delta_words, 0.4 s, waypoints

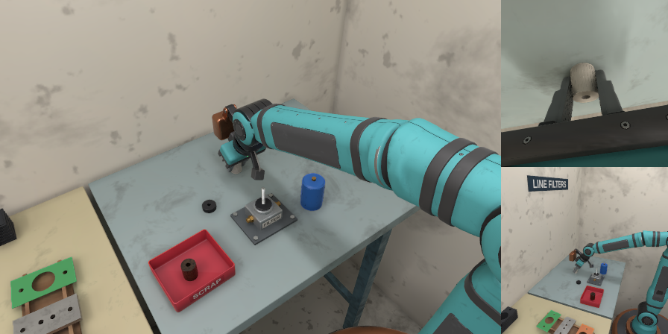R -63 653 729, -27 88 40, -83 0 -56, 29. Camera 674, -2 67 74, 100 3 0

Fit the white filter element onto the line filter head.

R right 13 up 55 near 31 ccw 1 close 4
